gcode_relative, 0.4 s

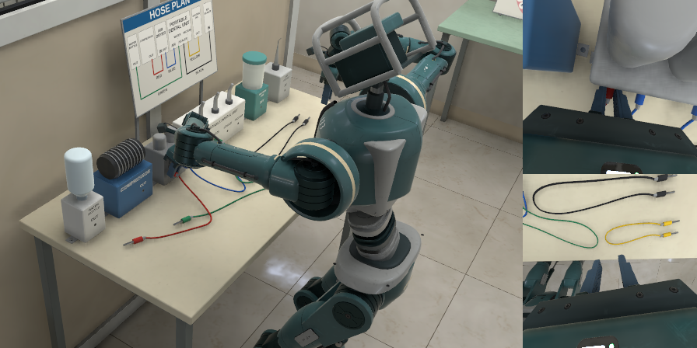R 323 -403 1026, 6 1 -100, 20 -98 0, 31. L 600 20 848, 36 1 -93, 1 -100 -1, 14. Base. Camera -398 1269 1977, 40 -72 -57, -84 -53 8

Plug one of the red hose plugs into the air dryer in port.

T2 G91 G1 X-1.5 Y0.4 Z-0.3 A0.0 B0.0 C0.0 S0.0
